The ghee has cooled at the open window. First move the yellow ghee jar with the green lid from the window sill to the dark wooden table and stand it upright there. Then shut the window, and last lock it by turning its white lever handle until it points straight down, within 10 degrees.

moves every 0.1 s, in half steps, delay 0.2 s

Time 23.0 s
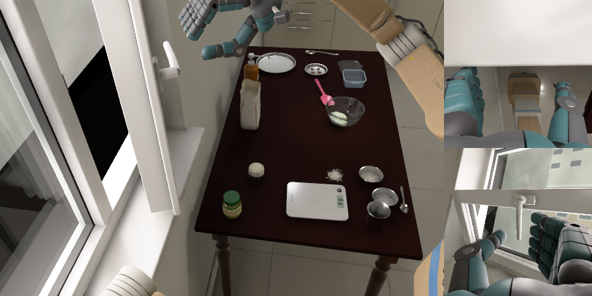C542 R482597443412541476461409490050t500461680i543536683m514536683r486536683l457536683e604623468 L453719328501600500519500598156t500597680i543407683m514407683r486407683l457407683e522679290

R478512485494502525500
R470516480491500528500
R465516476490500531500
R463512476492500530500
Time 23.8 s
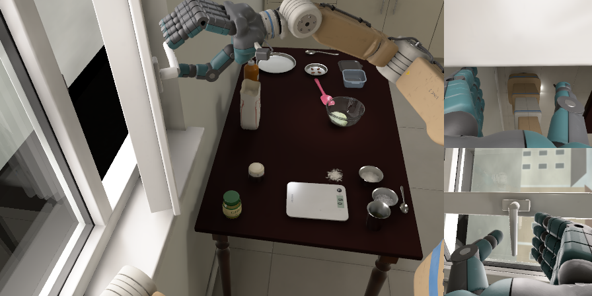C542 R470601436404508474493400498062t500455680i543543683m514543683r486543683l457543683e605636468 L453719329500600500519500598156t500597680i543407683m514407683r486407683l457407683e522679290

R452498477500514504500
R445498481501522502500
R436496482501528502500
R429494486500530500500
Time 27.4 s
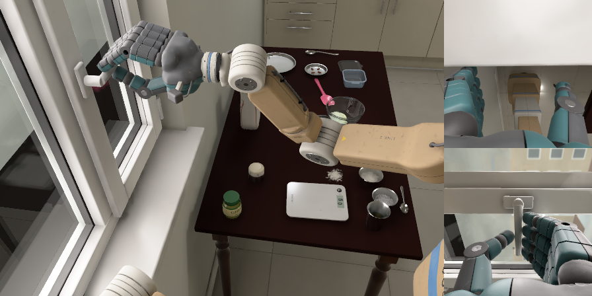C542 R440605431401500517500400500015t500479680i543519683m514519683r486519683l457519683e555669435 L453719328501600500519500598156t500597680i543407683m514407683r486407683l457407683e522679290

Rt500501499i500499499m500499499r500499499l500499499
Rt500509497i500496498m500496498r500496498l500496498
Rt500517493i500493497m500493497r500493497l500493497
Rt500521491i500491497m500491497r500490497l500490497
Rt500519492i500491497m500491497
hold
Ri500491497m500491497
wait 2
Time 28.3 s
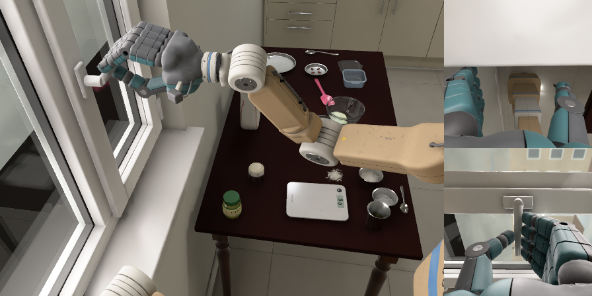C542 R439605431401499517500400500010t500481680i543517683m514517683r486517683l457517683e555669435 L453719328501600500519500598156t500597680i543407683m514407683r486407683l457407683e522679290

R502498496
R502500496496500500500
R501504497487500501500
R500512496478500501500
R499522494465500504500
R498532492452500505500
R496542489443500506500
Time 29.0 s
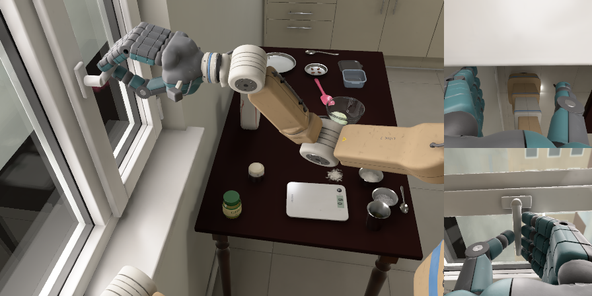C542 R440605431402498517503400508013t500481679i543519684m514519684r486519684l457519684e555670435 L453719328501600500519500598156t500597680i543407683m514407683r486407683l457407683e522679290

R494544485439500506500
R494540482441498507500
R494536482447498505500 L502498496
R494530482458498504500
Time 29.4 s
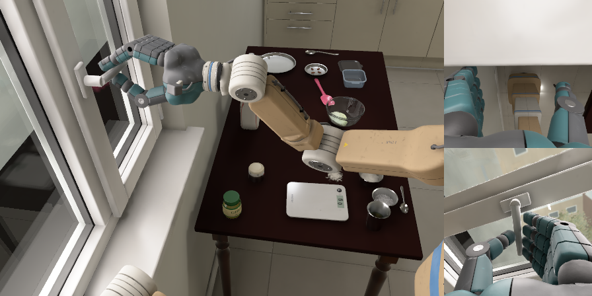C542 R440610430402498518509408539013t500482679i543521685m514521685r486521685l457521685e556675432 L453719329500600500519500598156t500597680i543407683m514407683r486407683l457407683e521679290

R495522484469498502500
R496516489477498500500
hold
hold
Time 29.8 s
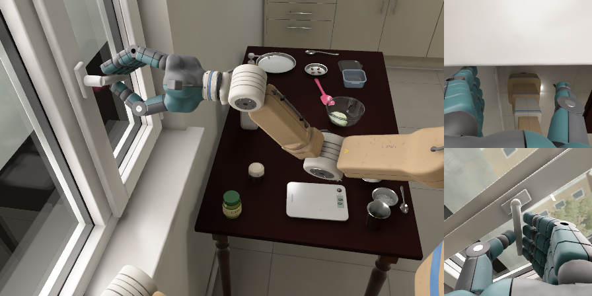C542 R439613428402498519512417555013t500482679i543521685m514521685r486521685l457521685e556677430 L453719329500600500519500598156t500597680i543407683m514407683r486407683l457407683e522679290

R496516489481496499500
R495518484471496503500
R494522478460498503500
R494526471449498504500
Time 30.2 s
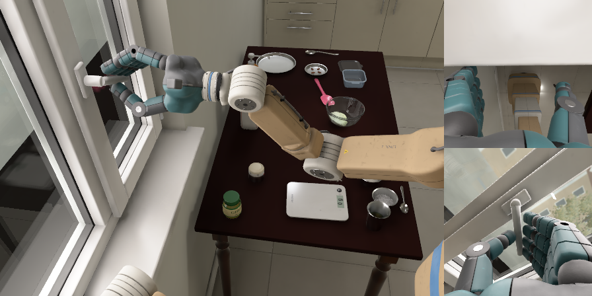C542 R439614428402498518512420558013t500482679i543521685m514521685r486521685l457521685e556678429 L453719328501600500519500598156t500597680i543407683m514407683r486407683l457407683e522679290

R493528465440496508500
R493528460432496510500
R493522456430498511500
R492520454430498511500
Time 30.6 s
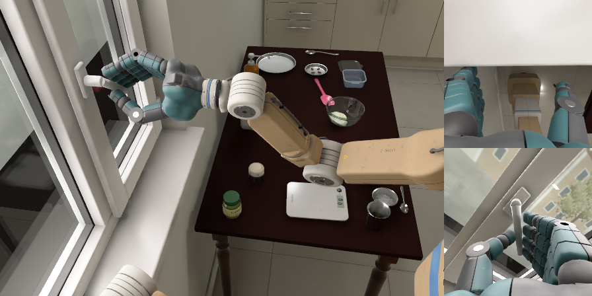C542 R439617425402499519516441579012t500483679i543521685m514521685r486521685l457521685e555681424 L453719329501600500519500598156t500597680i543407683m514407683r486407683l457407683e522679290

R492514451428496512500
R492510451430496511500
R493504453436496510500
R494500457443496510500
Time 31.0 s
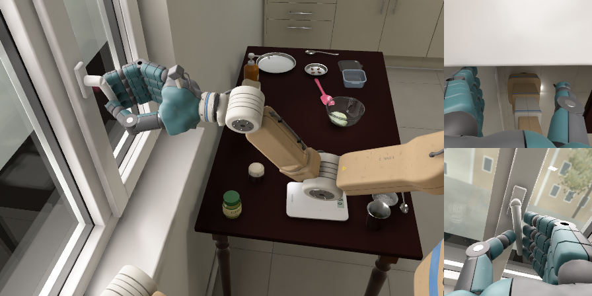C542 R438620419402499519519475595012t500483679i543521685m514521685r486521685l457521685e553684418 L453719329501600500519500598156t500597680i543407683m514407683r486407683l457407683e522679290

R495498464456496507500
R495496468466496506500
R497496474477496504500
hold
